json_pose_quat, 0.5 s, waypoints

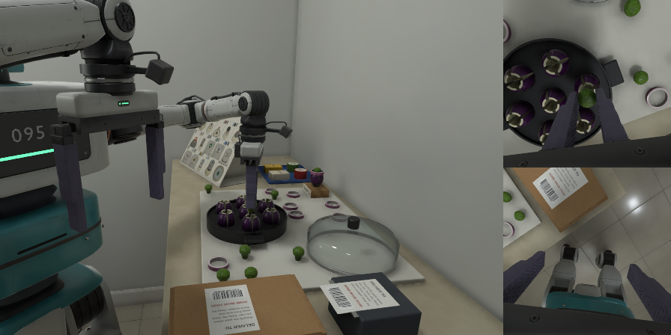R 302 41 257, 0 0 -100, 0 -100 0, 128. L 280 456 118, 0 0 -100, 43 -90 0, 27. Base. Camera 707 -259 455, -49 82 -28, 85 52 2
{"right": {"position": [0.302, 0.041, 0.257], "rotation": [0.000, -1.000, 0.000, 0.000], "gripper": 0.128}, "left": {"position": [0.280, 0.456, 0.118], "rotation": [0.002, 0.976, 0.219, -0.002], "gripper": 0.027}, "base": [0.000, 0.000, 0.000]}

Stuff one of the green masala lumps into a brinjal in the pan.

{"left": {"position": [0.280, 0.456, 0.100], "rotation": [0.001, 0.976, 0.219, -0.002], "gripper": 0.025}}
